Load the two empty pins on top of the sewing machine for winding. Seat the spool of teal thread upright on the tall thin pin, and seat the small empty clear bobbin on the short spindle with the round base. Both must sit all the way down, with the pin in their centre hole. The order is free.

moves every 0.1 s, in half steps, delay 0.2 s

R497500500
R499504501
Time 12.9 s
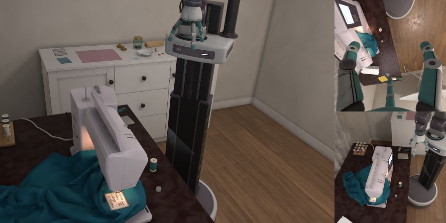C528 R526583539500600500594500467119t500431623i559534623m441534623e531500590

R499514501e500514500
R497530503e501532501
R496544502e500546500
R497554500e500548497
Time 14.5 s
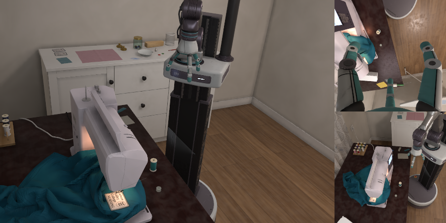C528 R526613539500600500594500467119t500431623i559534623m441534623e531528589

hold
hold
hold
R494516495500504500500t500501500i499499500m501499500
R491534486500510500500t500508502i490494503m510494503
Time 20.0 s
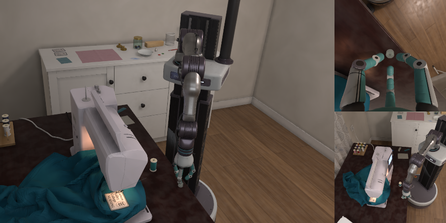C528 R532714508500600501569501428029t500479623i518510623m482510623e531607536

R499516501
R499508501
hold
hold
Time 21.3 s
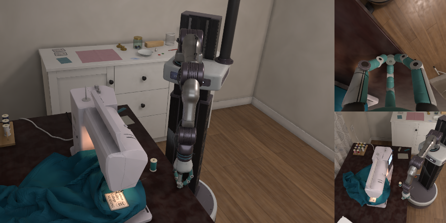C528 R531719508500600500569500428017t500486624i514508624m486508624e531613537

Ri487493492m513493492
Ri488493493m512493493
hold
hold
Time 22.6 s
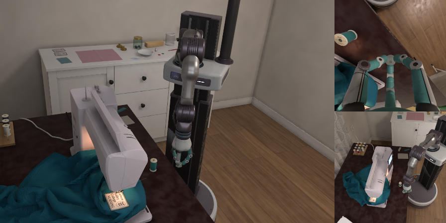C528 R527697516500600500569500428015t500487623i513507622m487507622e528587538

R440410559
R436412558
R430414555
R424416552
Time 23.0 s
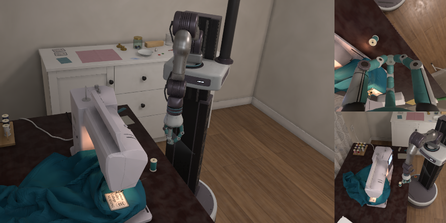C528 R517678528500600500569500428015t500487623i513507622m487507622e520567547

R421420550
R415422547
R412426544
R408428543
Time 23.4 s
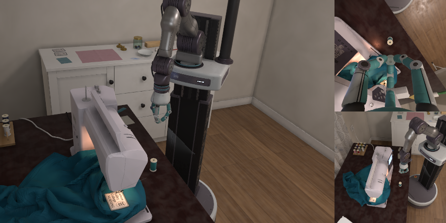C528 R503662538500600500569500428015t500487623i513507622m487507622e512552560

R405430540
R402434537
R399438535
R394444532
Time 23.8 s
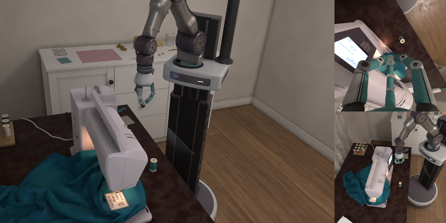C528 R486647546500600500569500428015t500487623i513507622m487507622e506544574

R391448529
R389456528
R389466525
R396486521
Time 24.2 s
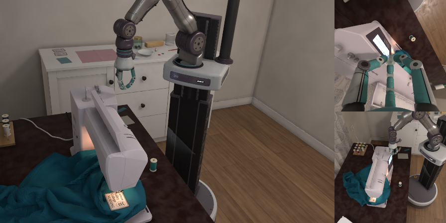C528 R465635553500600500569500428015t500487623i513507622m487507622e499544582

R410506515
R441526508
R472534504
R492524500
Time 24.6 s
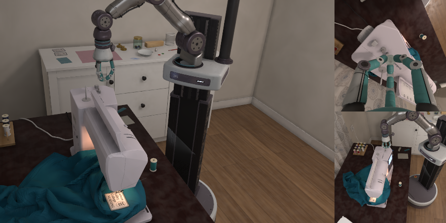C528 R446631556501600501569500428015t500487623i513507622m487507622e488551583

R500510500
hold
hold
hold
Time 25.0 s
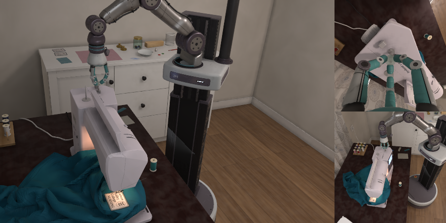C528 R441637557501600500569500428015t500487623i513507622m487507622e485555583

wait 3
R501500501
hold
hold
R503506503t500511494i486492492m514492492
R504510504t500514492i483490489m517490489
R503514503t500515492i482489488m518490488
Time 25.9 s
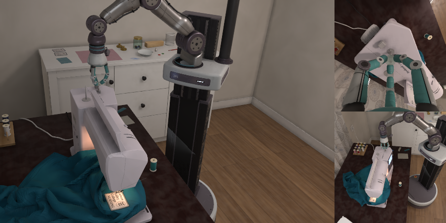C528 R441637557500600500569500428015t500487623i513507622m487507622e485554583

R501516501
R500516500
R501516501
R501516501
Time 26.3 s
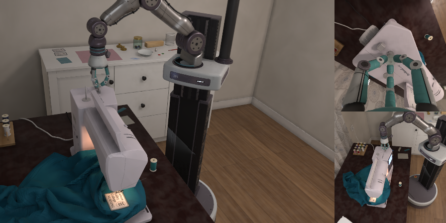C528 R441639557500600500569500428014t500487622i512507622m488507622e484555582

R501520501
R500522500
R500522500
R500516500
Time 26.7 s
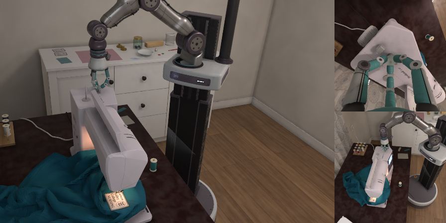C528 R441642557500600500569500428014t500487622i512507622m488507622e484556582

hold
hold
R501504499t500507496i491495495m509495495
R501502499t500499500i499500500m501500500
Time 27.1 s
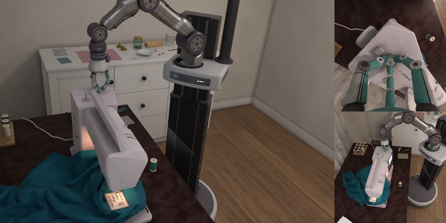C528 R441644557500600500569500428014t500487622i512507622m488507622e483557582

R501502499t500499500i501501500m499501500
Rt500499500
hold
hold
hold
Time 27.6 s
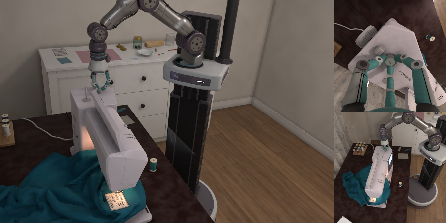C528 R441644557500600500569500428018t500485623i514508622m486508622e483557582

R501482501
R506464500t500498500i502501500m498501500
R520454499t500498499m497501500
R541458497499500501500t500493500i505503500m495503500
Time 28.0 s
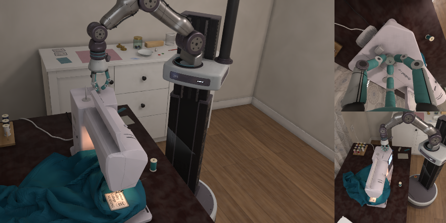C528 R441643557501600500569500428018t500484623i514508622m486508622e483556582

R570474492i505503501m495503501
R594492487t500493501i506504501m494503501
R607510479t500495501i505503501m495503501
R608524475500500500500
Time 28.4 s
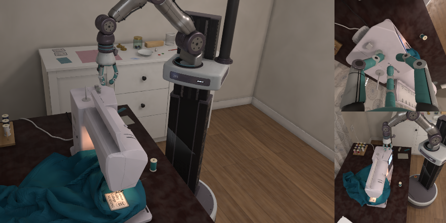C528 R451635556499600500569500428029t500478623i518510622m482511622e491549583

R605536472t500498500
R601546468
R594556464500500500500
R588564461
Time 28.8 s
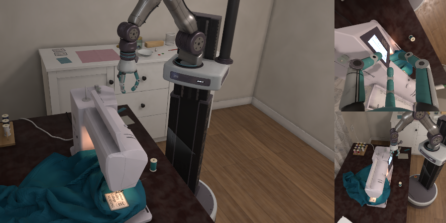C528 R470639552499600499569500428037t500474623i522513623m478513623e501543581

R579572459
R571580456497500500500
R559588457
R551594460
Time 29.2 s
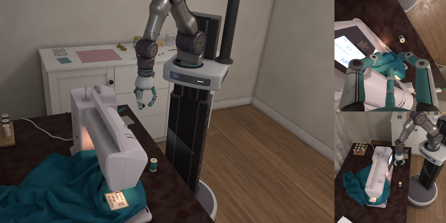C528 R490654543499600499569500428038t500474623i522513623m478513623e506547571

R540600463
R530604465
R522610471497500500500
R515610478
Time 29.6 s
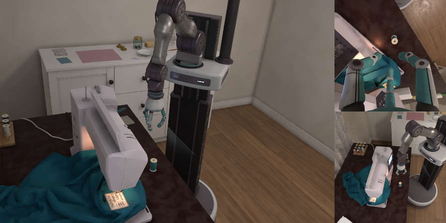C528 R500673535499600498569499428038t500474623i522513623m478513623e508560556

R508608486
R504602493
R500580497497500500500
R499556501
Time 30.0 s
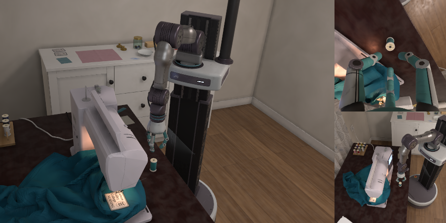C528 R503695530499600498569499428038t500474623i522513623m478513623e508580545

R497528503
hold
hold
hold
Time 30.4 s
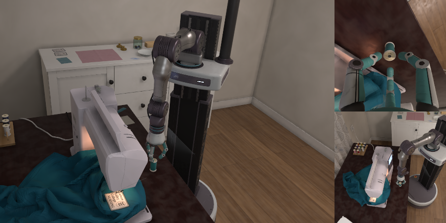C528 R503705530499600497569499428038t500474623i522513623m478513623e507592542

hold
hold
hold
R497498503
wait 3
R500512503
R500526506
R500536506
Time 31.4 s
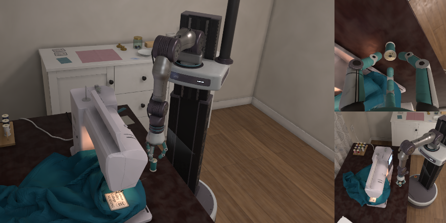C528 R503705530499600497569499428038t500474623i522513623m478513623e507592542

R499538504
R499532504
R499522501
R499510501
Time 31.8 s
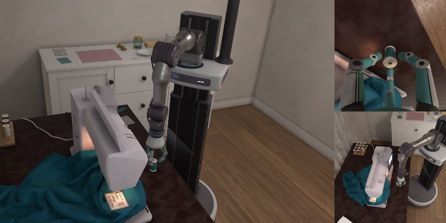C528 R503711531499600497569499428038t500474623i522513623m478513623e506598542

hold
hold
Rt500505500i496498500m504498500
hold
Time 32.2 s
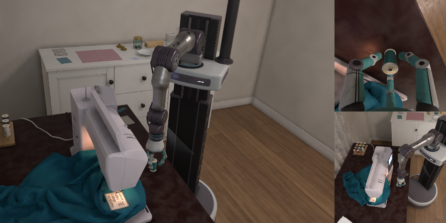C528 R503715531499600497569499428038t500474623i522513623m478513623e506601542

R500500503t500505500i496498500m504498500
Rt500505500i496497500m504498500
Rt500505500i496498500m504498500
Rt500505500i496497500m504498500
Rt500501500i499500500m501500500
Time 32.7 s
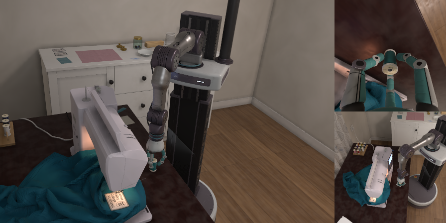C528 R503715531499600497569499428028t500480623i518511623m481511623e506601542

Rt500504498i494497497m506497497
Rt500508496i489494495m511494495
Rt500511495i486492493m514492493
hold
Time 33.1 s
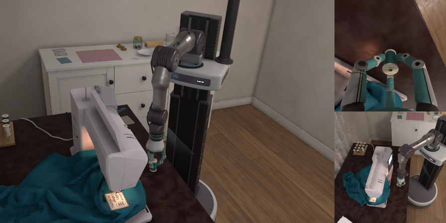C528 R503715531499600497569499428025t500481624i517510624m482510623e506601542

hold
R499480501
R499456501i488493494m512493494
R497426503500506500500
R496404502500510500500
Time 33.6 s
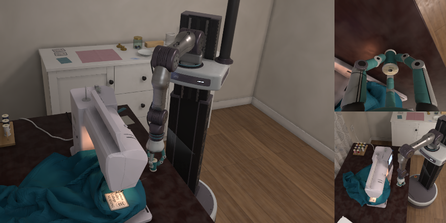C528 R503714531499600497569499428023t500482623i516509623m484510623e506600542

R493388504500514500500
R489382506500514500500
R483380506500514500500
R479382508500514500500
